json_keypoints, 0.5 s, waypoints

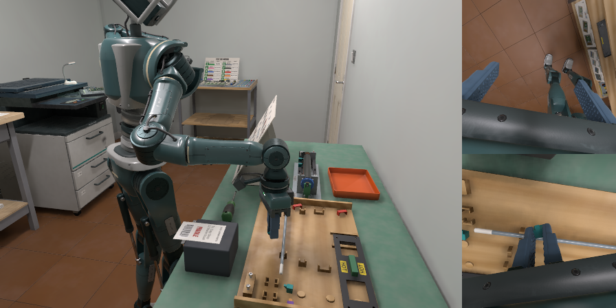R 61 -651 64, 0 -1 -100, 49 87 -1, 12. L 367 327 270, 0 0 -100, 0 -100 0, 110. Base. Camera -447 -1125 532, 58 73 -35, 78 -62 -1
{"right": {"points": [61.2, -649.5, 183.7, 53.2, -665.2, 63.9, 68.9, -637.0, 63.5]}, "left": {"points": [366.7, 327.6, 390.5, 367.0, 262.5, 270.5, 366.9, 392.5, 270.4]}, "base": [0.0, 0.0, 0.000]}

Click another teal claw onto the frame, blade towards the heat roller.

{"right": {"points": [164.4, -595.7, 205.6, 166.5, -606.4, 85.7, 162.1, -586.6, 85.6]}, "left": {"points": [367.0, 327.8, 390.4, 367.3, 262.6, 270.5, 367.2, 392.6, 270.3]}, "base": [0.1, 0.1, 0.000]}
